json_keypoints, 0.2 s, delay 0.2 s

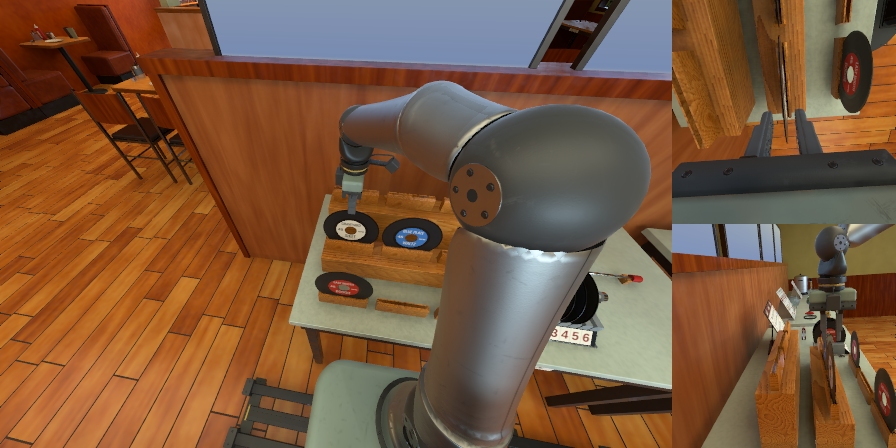R 473 184 295, 0 0 -100, -100 1 0, 24. Base. Camera 11 162 727, 66 10 -74, 15 -99 0
{"arm": {"points": [472.5, 185.0, 415.3, 495.0, 184.3, 295.3, 450.7, 184.5, 295.2]}, "base": [0.0, 0.0, 0.000]}

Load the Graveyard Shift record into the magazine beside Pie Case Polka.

{"arm": {"points": [472.3, 184.9, 380.7, 494.8, 184.2, 260.8, 450.5, 184.4, 260.6]}}
